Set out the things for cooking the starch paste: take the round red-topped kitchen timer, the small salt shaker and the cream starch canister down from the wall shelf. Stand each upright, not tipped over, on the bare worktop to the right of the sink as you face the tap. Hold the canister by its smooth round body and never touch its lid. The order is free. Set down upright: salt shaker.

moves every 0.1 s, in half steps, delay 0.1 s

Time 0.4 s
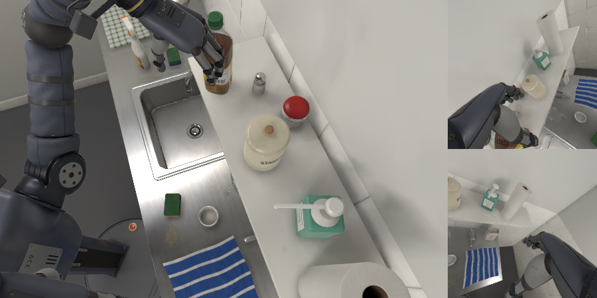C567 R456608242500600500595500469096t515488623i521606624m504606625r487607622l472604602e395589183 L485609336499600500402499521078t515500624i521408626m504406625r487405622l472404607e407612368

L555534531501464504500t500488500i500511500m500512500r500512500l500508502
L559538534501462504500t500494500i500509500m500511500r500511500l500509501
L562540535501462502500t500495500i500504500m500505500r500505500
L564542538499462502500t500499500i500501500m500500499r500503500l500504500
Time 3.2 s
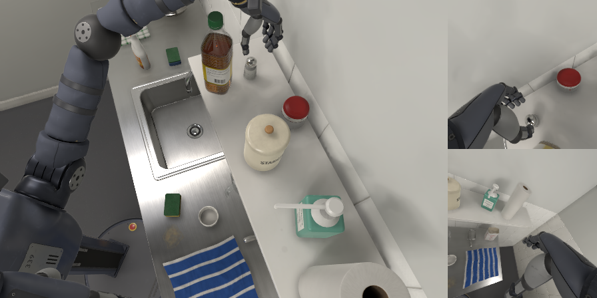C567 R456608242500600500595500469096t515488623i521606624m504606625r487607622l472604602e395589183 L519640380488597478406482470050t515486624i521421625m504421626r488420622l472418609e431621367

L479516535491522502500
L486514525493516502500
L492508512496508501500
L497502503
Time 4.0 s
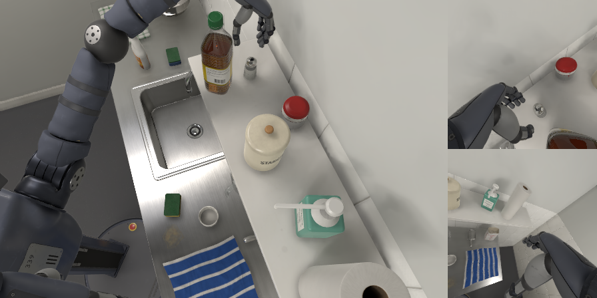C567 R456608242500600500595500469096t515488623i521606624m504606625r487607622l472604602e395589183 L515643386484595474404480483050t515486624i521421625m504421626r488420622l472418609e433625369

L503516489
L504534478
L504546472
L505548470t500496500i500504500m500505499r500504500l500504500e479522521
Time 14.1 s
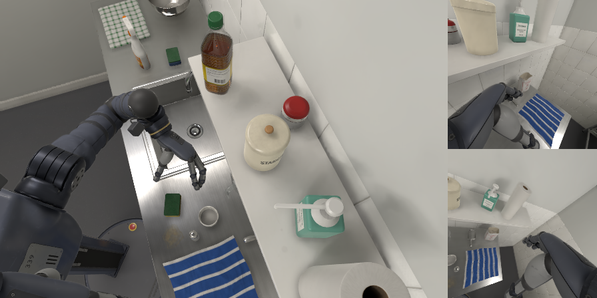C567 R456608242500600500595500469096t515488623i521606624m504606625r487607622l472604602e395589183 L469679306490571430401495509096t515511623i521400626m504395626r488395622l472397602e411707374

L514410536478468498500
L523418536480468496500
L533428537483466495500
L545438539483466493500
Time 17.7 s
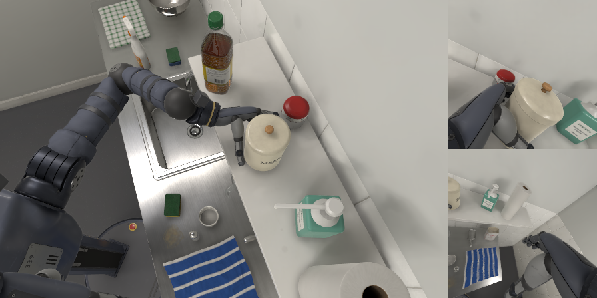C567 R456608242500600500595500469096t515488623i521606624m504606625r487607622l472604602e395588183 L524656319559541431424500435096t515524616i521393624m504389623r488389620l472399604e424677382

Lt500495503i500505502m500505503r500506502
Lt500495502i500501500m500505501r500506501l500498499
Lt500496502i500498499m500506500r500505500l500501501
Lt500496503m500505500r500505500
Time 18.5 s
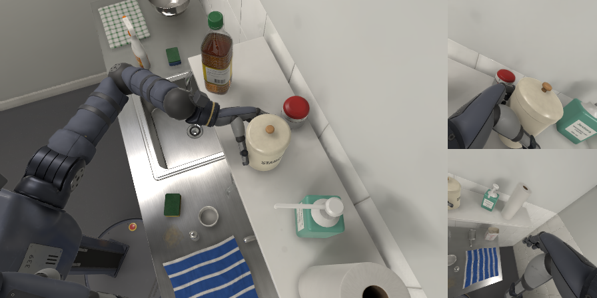C567 R456608242500600500595500469096t515488623i521606624m504606625r487607622l472604602e395588183 L524656319559541431424500435096t515515622i521393623m504402625r488403621l473409608e424677382

Lt500485504i500504501m500503500r500500501l499493497
Lt500473505i500511503m500506500r500499500
Lt500463505i500516504m500510500r500501500
L500500500t499471503i500514503m500515500r500508501
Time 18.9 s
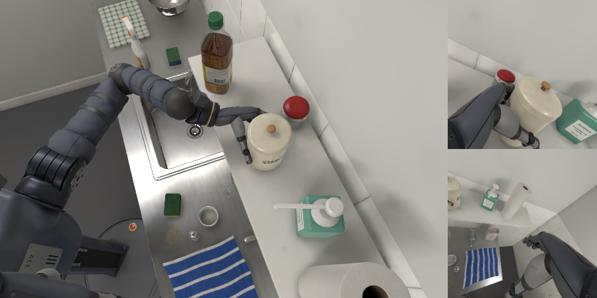C567 R456608242500600500595500469096t515488623i521606624m504606625r487607622l472604602e395588183 L524656319559541431424501435090t516504625i521397624m504400625r487400621l472404607e424677382

Lt499471501i500517504m500519499r501510501l500501500
hold
Lt499471502
hold
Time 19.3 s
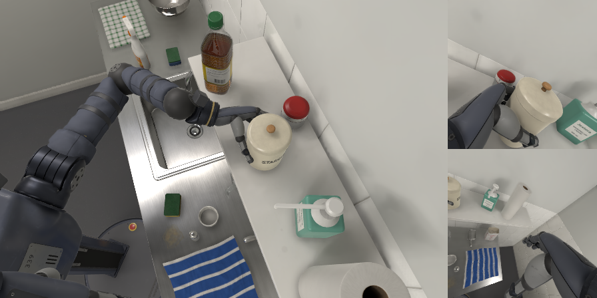C567 R456608242500600500595500469096t515488623i521606624m504606625r487607622l472604602e395588183 L524656319560541431424501435089t515505625i521400626m504403625r488403622l473408608e424677382

L501498498
L501488498r500508501
L500478500
L500466500
L498462499
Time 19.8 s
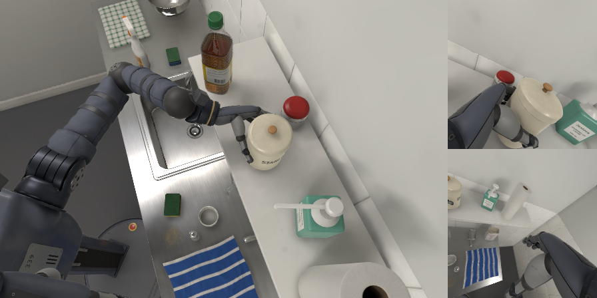C567 R456608242500600500595500469096t515488623i521606624m504606625r487607622l472604602e395589183 L524653319559541431424500435089t514506625i521400626m503403625r487404622l473409608e425674382

L496472499500500500500
hold
hold
hold
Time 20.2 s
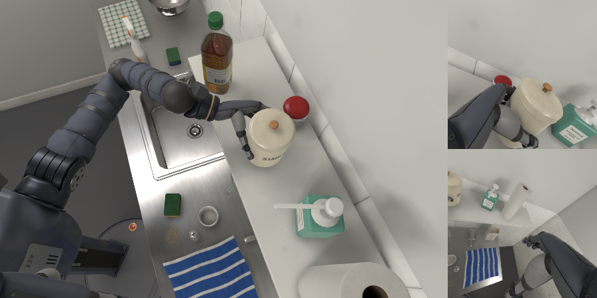C567 R456608242500600500595500469096t515488623i521606624m504606625r487607622l472604602e395588183 L524649319559541431424500435089t514506624i521400626m503403625r487404622l473408608e425672382

L473496498500502500500t500470502m501516499
L445494494500506500500
L423492492500512500500e480556498
L411492492500518500500
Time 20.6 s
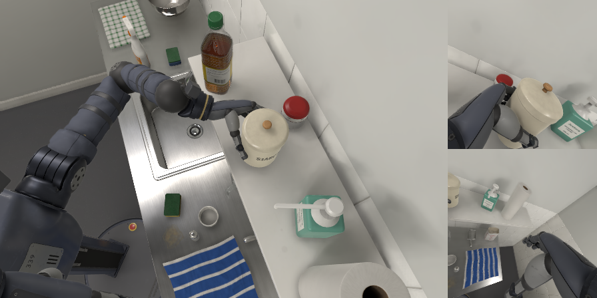C567 R457608242500600500595500469096t515488623i521606624m504606625r487607622l472604602e395589183 L517648318557541429422500437089t514506624i521400626m504403626r487404622l473408608e423680382

L402498493500524500500
L397502494500530500500
L399512497500536500500
L401522497500538500500e473578471
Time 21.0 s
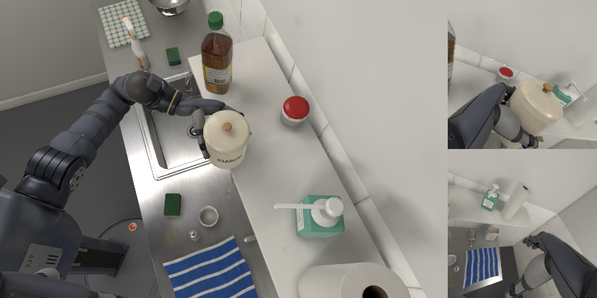C567 R456608242500600500595500469096t515488623i521606624m504606625r487607622l472604602e395589183 L495648317543541420412500453089t514506624i521401626m504404626r487404622l473408608e418697377

L408540502500536500500e465582464
L417560504500532500500
L438582506500524500500t501471503i499513503
L458596508500518500500
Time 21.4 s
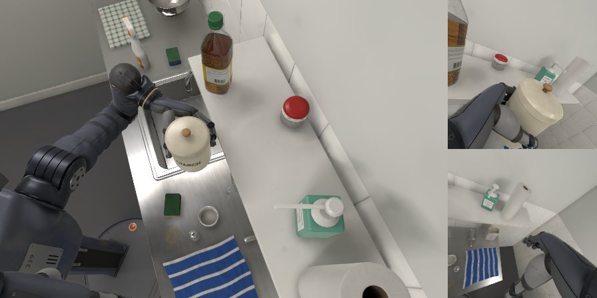C567 R456608242500600500595500469096t515488623i521606624m504606625r487607622l472604602e395589183 L476659317523540411403500475089t514506624i521401626m504404626r487404622l473408608e409716367

L478602510
L492604512500506500500m501513499
L498606512
L500606513500502500500
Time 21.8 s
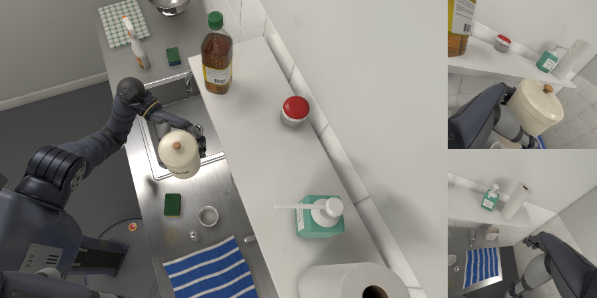C567 R456608242500600500595500469096t515488623i521606624m504606625r487607622l472604602e395589183 L472681320517540410402501481091t514508624i520399626m503405626r487405622l473408608e395733350

L500606513498500499500
L500606513
L502606513
L503604511
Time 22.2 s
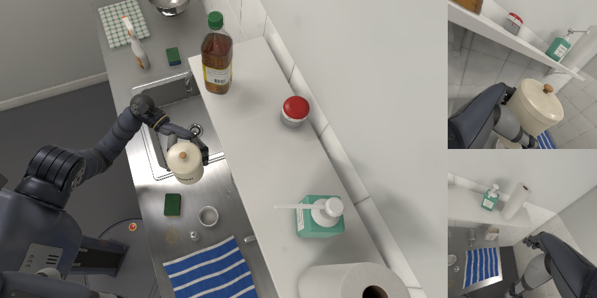C567 R456608242500600500595500469096t515488623i521606624m504606625r487607622l472604602e395589183 L472705323517538409402501482091t514508624i520399626m503405626r487405622l473408608e383739334

L503604511500500500500e474514446
L501604511e483512451
L502604509
L502606509500500500500
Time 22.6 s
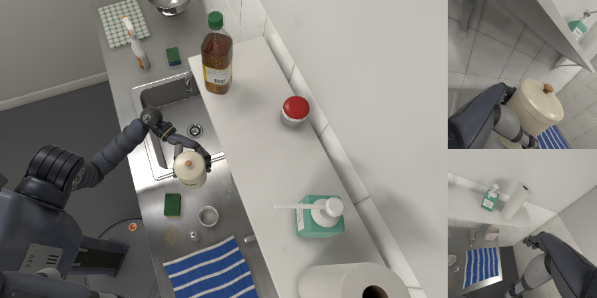C567 R456608242500600500595500469096t515488623i521606624m504606625r487607622l472604602e395589183 L473728325517538409402501482091t514508624i520399626m503405626r487405622l473408608e379742324

L502606509
L503604509
L504602507
L504600507
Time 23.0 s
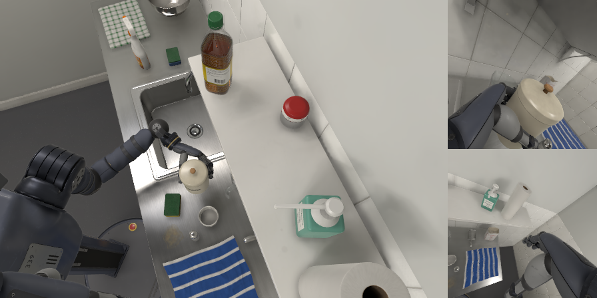C567 R456608242500600500595500469096t515488623i521606624m504606625r487607622l472604602e395589183 L473751327517537409402501482091t514508624i520399626m503405626r487405622l473407608e379743320

L503592505t502470503
L501582502e519506491
L499566502
L499554502
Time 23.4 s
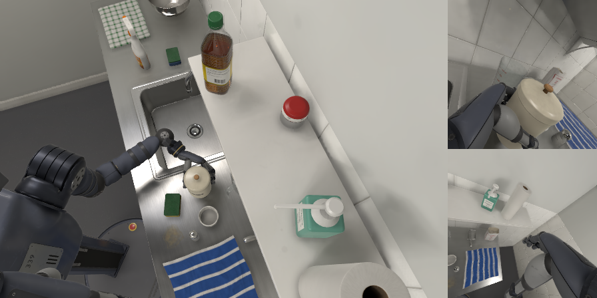C567 R456608242500600500595500469096t515488623i521606624m504606625r487607622l472604602e395589183 L474771328517537409402501482091t514508624i520399626m503405626r487405622l473407608e383744318

L500538500
L500524500
L498510499
L498502499
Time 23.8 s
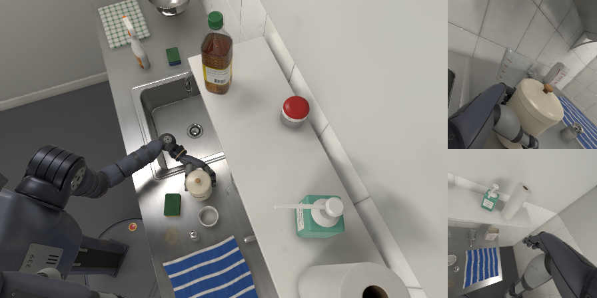C567 R456608242500600500595500469096t515488623i521606624m504606625r487607622l472604602e395589184 L474779328517537409402501482091t515508624i520399626m504405626r487405622l473407608e384744318

L498502499
Li498514502r501506500
Lt501478503i499510502m500510500r501504500
L500500500t500492502i500504501m500503500r500501500l500499500
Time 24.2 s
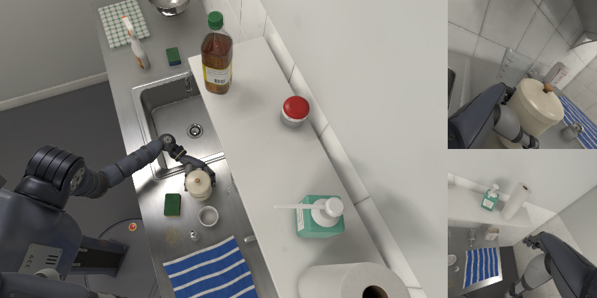C567 R456608242500600500595500469096t515488623i521606624m504606625r487607622l472604602e395589183 L474779328517538409402501482092t515509624i520399626m504406626r488406622l473407608e384744318

L500498500t500499500i500499500m500498500r500498500
Lt500500499i500498499m500497499r500497500l500498499
Lt500501499i500496499m500496500r500496500l500497499
Lt500503498i500495498m500495500r500495500l500496498
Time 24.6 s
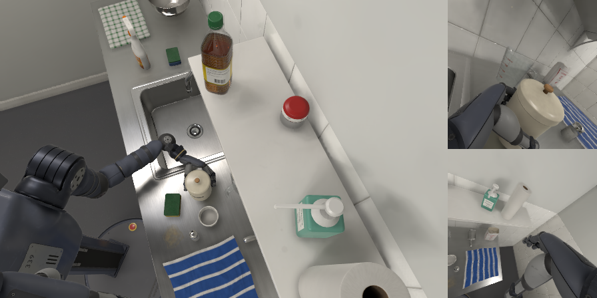C567 R456608242500600500595500469096t515488623i521606624m504606625r487607622l472604602e395589184 L474778328517538409402501482096t515511622i521398625m504403626r488403622l473405607e384744318

Lt501511495i500486493m500482495r500483495l500490495
L500500500t500512494i500488493m500484494r500484495l500486491
L499498504t500507497m500488495r500487495l500489493
L497488524t500501500
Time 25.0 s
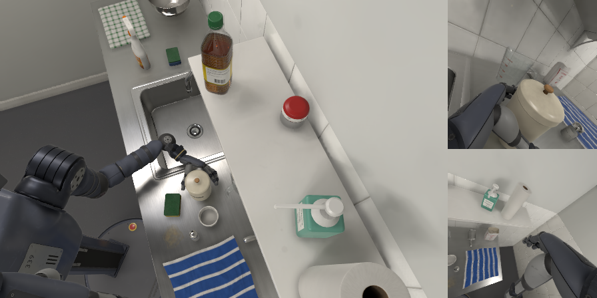C567 R456608242500600500595500469096t515488623i521606624m504606625r487607622l472604602e395589184 L474778328517538409402501482096t515523617i520387620m504386621r487386617l473393600e384744318

L492474548
L489454566l499496497
L486434567502500501500
L490412541506500502500l499496497
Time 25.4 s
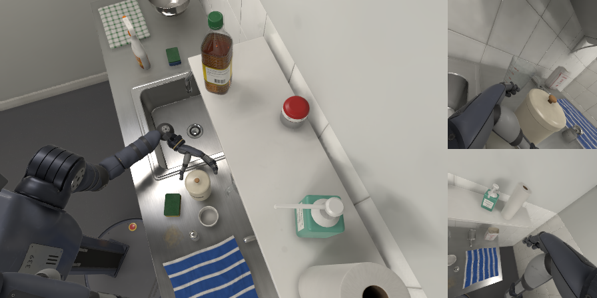C567 R456608242500600500595500469096t515488623i521606624m504606625r487607622l472604602e395589184 L472769341517539409402501481096t515521618i521385618m504384620r487384616l473390598e383742327

L494396507508500500500t500494503i500501502m500505503r500504503l499507505
L496390484510500501500t500486506i500509506m500512505r500512505l500509506
L499388475510500503500i500511506m500513504r500513505l500508505e482492505
L500388473510498503500t500490503i500515504m500511502r500512503l500504502e491492510
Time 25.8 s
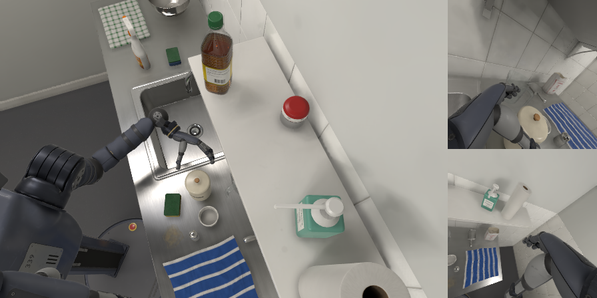C567 R456608241500600500595500469096t515488623i521606624m504606625r487607622l472604602e395589183 L471746339517546413402500481096t515511623i521392623m504395624r487394621l472398603e378740330

L500390473510498503500t500499500i500506502m500498500r500505501e496492522
L500390473510500503500t500493502i500504502m500500501r500504500l500501501e502490534
L500388473510500503500t500505499i501502500m500504500
L498390472510500503500t500497500i501504500r500502500
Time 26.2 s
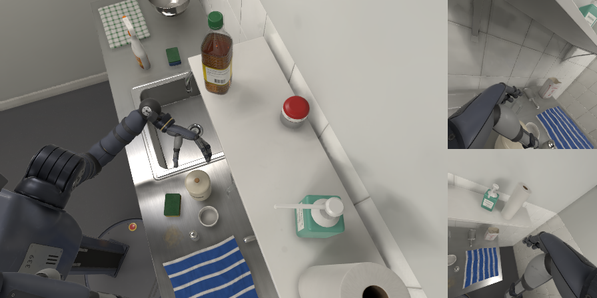C567 R456608242500600500595500469096t515488623i521606624m504606625r487607622l472604602e395589183 L471722334517553417402500480091t515506625i521401626m504398625r488401622l473402605e379737337

L498390472510500503500t500498500i500501500m500501500
L500388473510500503500t500485502i500505501m500503501
L500390473510500503500t500499500i500501500m500501500
L500390473508498502500t500494501i500503500m500503500
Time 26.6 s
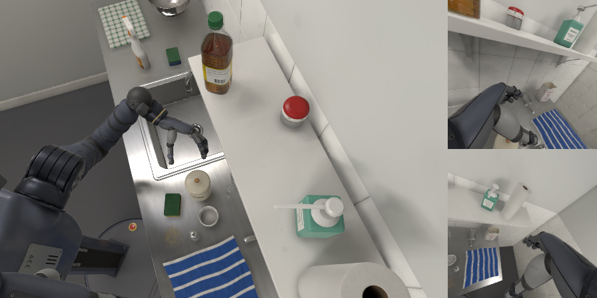C567 R456608242500600500595500469096t515488623i521606624m504606625r487607622l472604602e395589183 L470698328515560422402499480080t515498626i521405626m504402625r488402622l472401605e387730353

L502388473508498502500t500506499i500497499m500500499
L504388474510498503500t500504499m500499500
L510390474511494503500m500499500
L523392478513488506500
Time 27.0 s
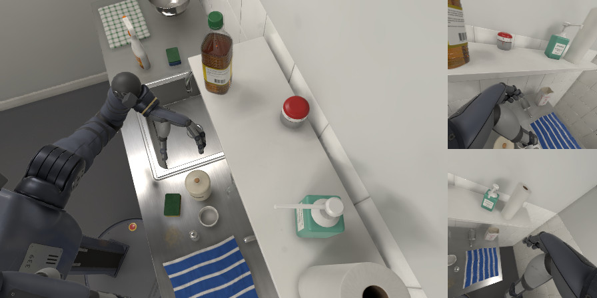C567 R456608242500600500595500469096t515488623i521606624m504606625r487607622l472604602e395589183 L472674323516567427403499477086t515503625i521403625m504402625r488402622l472401605e403712372

L536394484515482507500
L550404488517476507500
L561418493517472507500
L570436498517468507500
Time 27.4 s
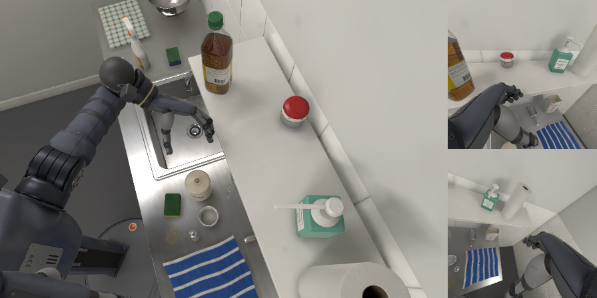C567 R456608242500600500595500469096t515488623i521606624m504606625r487607622l472604602e395589183 L482654321523576439408497461087t515504624i521402625m504402625r488402622l472401605e419680383

L572450503516466509500
L575462508514466508500
L576472510512466508500
L578480513512464510500
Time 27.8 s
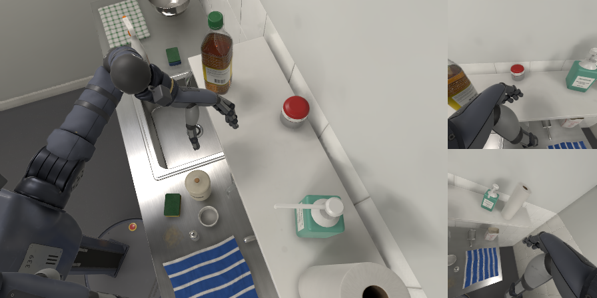C567 R456608242500600500595500469096t515488623i521606624m504606625r487607622l472604602e395589183 L499646323531584455421496439087t515504624i521402625m504402625r488402622l472401605e429656381

L575486516510464509500
L570492519510464509500
L566494522510464509500
L561498525507464511500
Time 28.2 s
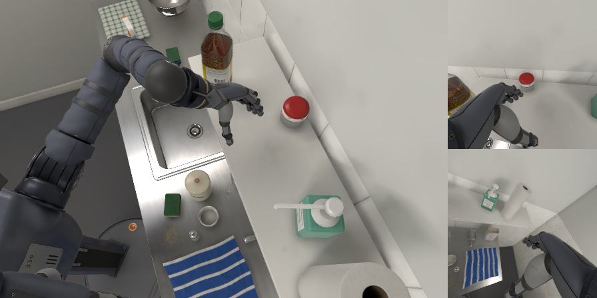C567 R456608242500600500595500469096t515488623i521606624m504606625r487607622l472604602e395589183 L514643328534589470441496419087t515504624i521402625m504402625r488402622l472401605e436640374

L554502529505462510500e536462463
L549504531504462507500
L547508533504464507500
L547508533503464509500
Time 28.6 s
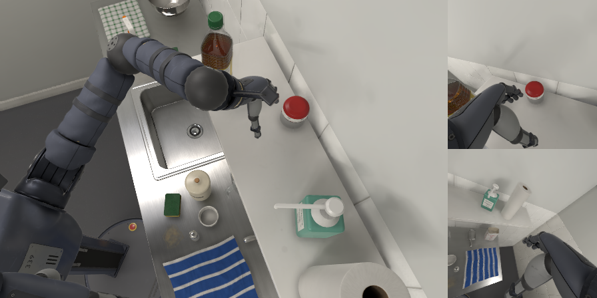C567 R456608242500600500595500469096t515488623i521606624m504606625r487607622l472604602e395589184 L526645335534592483466495406087t515504624i521402625m504402625r488402622l472401605e444632366

L545508532503464509500e528458454
L539508530502466507500e522456454
L534506527502470507500e521464456
L527504523500476506500e522478461
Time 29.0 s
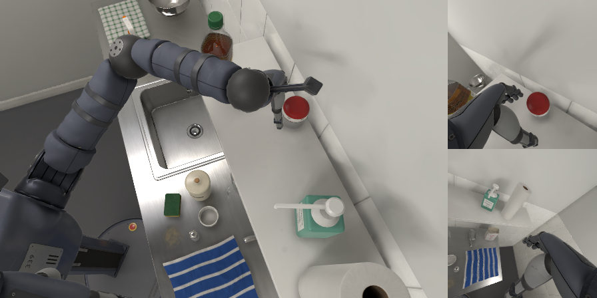C567 R456608242500600500595500469096t515488623i521606624m504606625r487607622l472604602e395589183 L535647342530595493491495401087t515504624i521402625m504402625r488402622l472401605e449624356

L522502517501482504500
L512502510
L503502503500496500500
hold
